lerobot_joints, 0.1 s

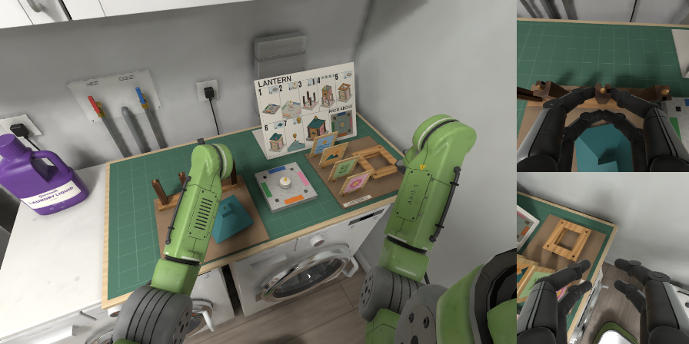R joints 35 -15 75 69 128 119 -114, 477 -531 200, 33 -47 -82, -82 -57 0, 34, tips 18 -25 146, 18 25 147, -18 25 147, -18 -25 147. L joints -23 -5 68 48 131 97 -87, 638 50 115, 57 12 -81, 20 -98 0, 13, tips 18 14 145, 18 -15 145, -18 -5 142, -18 5 142. Torso joints 736. Base. Camera 110 -15 713, 65 -11 -75, -17 -98 0
{"right_j1.pos": 34.7, "right_j2.pos": -14.9, "right_j3.pos": 75.3, "right_j4.pos": 69.3, "right_j5.pos": 128.5, "right_j6.pos": 118.7, "right_j7.pos": -114.4, "right_grip.pos": 27, "right_thumb_x.pos": 18.4, "right_thumb_y.pos": -24.7, "right_thumb_z.pos": 146.4, "right_index_x.pos": 18.4, "right_index_y.pos": 25.0, "right_index_z.pos": 146.8, "right_middle_x.pos": -18.4, "right_middle_y.pos": 25.0, "right_middle_z.pos": 146.8, "right_ring_x.pos": -18.4, "right_ring_y.pos": -25.2, "right_ring_z.pos": 146.5, "left_j1.pos": -23.0, "left_j2.pos": -5.1, "left_j3.pos": 68.3, "left_j4.pos": 48.1, "left_j5.pos": 130.8, "left_j6.pos": 97.4, "left_j7.pos": -87.0, "left_grip.pos": 10, "left_thumb_x.pos": 18.2, "left_thumb_y.pos": 14.0, "left_thumb_z.pos": 145.3, "left_index_x.pos": 18.4, "left_index_y.pos": -15.1, "left_index_z.pos": 145.4, "left_middle_x.pos": -18.4, "left_middle_y.pos": -4.8, "left_middle_z.pos": 142.0, "left_ring_x.pos": -18.4, "left_ring_y.pos": 5.3, "left_ring_z.pos": 141.8, "t1.pos": 736.4, "forward.pos": 0.0, "left.pos": 0.0, "turn_left.pos": 0.0}

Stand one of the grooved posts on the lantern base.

{"right_j1.pos": 34.7, "right_j2.pos": -14.9, "right_j3.pos": 75.3, "right_j4.pos": 69.3, "right_j5.pos": 128.5, "right_j6.pos": 118.7, "right_j7.pos": -114.4, "right_grip.pos": 27, "right_thumb_x.pos": 18.4, "right_thumb_y.pos": -24.7, "right_thumb_z.pos": 146.3, "right_index_x.pos": 18.4, "right_index_y.pos": 25.5, "right_index_z.pos": 146.3, "right_middle_x.pos": -18.4, "right_middle_y.pos": 25.5, "right_middle_z.pos": 146.3, "right_ring_x.pos": -18.4, "right_ring_y.pos": -24.9, "right_ring_z.pos": 147.3, "left_j1.pos": -23.0, "left_j2.pos": -5.2, "left_j3.pos": 68.7, "left_j4.pos": 48.2, "left_j5.pos": 130.7, "left_j6.pos": 97.8, "left_j7.pos": -87.3, "left_grip.pos": 0, "left_thumb_x.pos": 18.2, "left_thumb_y.pos": -9.2, "left_thumb_z.pos": 133.6, "left_index_x.pos": 18.4, "left_index_y.pos": 17.2, "left_index_z.pos": 128.3, "left_middle_x.pos": -18.4, "left_middle_y.pos": 16.4, "left_middle_z.pos": 129.1, "left_ring_x.pos": -18.4, "left_ring_y.pos": -16.2, "left_ring_z.pos": 129.6, "t1.pos": 736.4, "forward.pos": -0.1, "left.pos": 0.1, "turn_left.pos": 0.0}
